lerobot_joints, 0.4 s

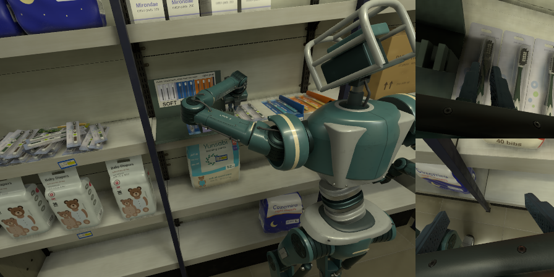R joints -55 17 28 123 63 -45 131, 222 -356 792, 60 23 -77, 35 -94 0, 110. L joints 116 54 -100 109 -99 77 57, 529 234 1171, 55 0 -84, 0 -100 0, 17. Torso joints 449. Base. Camera -506 533 1595, 87 -13 -48, -20 -98 -9
{"right_j1.pos": -54.9, "right_j2.pos": 17.2, "right_j3.pos": 27.6, "right_j4.pos": 122.7, "right_j5.pos": 63.2, "right_j6.pos": -44.6, "right_j7.pos": 131.1, "right_grip.pos": 100, "left_j1.pos": 116.1, "left_j2.pos": 53.9, "left_j3.pos": -99.9, "left_j4.pos": 109.3, "left_j5.pos": -99.2, "left_j6.pos": 76.7, "left_j7.pos": 56.8, "left_grip.pos": 15, "t1.pos": 449.5, "forward.pos": 0.0, "left.pos": 0.0, "turn_left.pos": 0.0}

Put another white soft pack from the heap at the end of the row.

{"right_j1.pos": -54.9, "right_j2.pos": 17.3, "right_j3.pos": 27.6, "right_j4.pos": 122.7, "right_j5.pos": 63.3, "right_j6.pos": -44.7, "right_j7.pos": 131.2, "right_grip.pos": 100, "left_j1.pos": 116.1, "left_j2.pos": 53.6, "left_j3.pos": -99.7, "left_j4.pos": 109.4, "left_j5.pos": -99.0, "left_j6.pos": 77.0, "left_j7.pos": 57.2, "left_grip.pos": 13, "t1.pos": 449.3, "forward.pos": 0.0, "left.pos": 0.0, "turn_left.pos": 0.0}
